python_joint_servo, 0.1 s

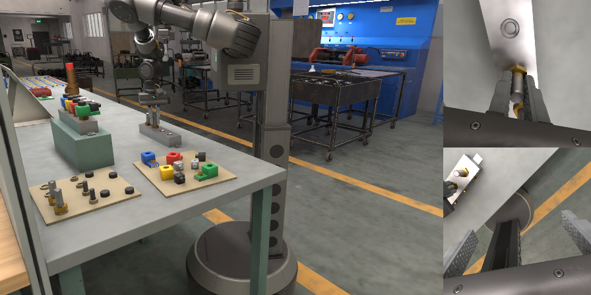R joints 127 34 -85 142 -79 38 -156, 334 -193 1163, 0 0 -100, 0 -100 0, 110. L joints 110 -8 -125 114 -48 4 -51, 385 5 919, 0 0 -100, 98 19 0, 16. Torso joints 761. Base. Camera 269 1306 1253, -12 -94 -33, -99 13 0
right.servo_j([2.217, 0.585, -1.490, 2.481, -1.371, 0.667, -2.723])
right.gripper.move(0.110)
left.servo_j([1.923, -0.148, -2.176, 1.994, -0.842, 0.075, -0.895])
left.gripper.move(0.016)
torso.move(0.761)
base.move(0.000, 0.000, 0.000)

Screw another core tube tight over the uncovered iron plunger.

right.servo_j([2.214, 0.582, -1.491, 2.481, -1.371, 0.663, -2.722])
left.servo_j([1.921, -0.147, -2.181, 1.994, -0.838, 0.072, -1.430])
left.gripper.move(0.000)
torso.move(0.762)
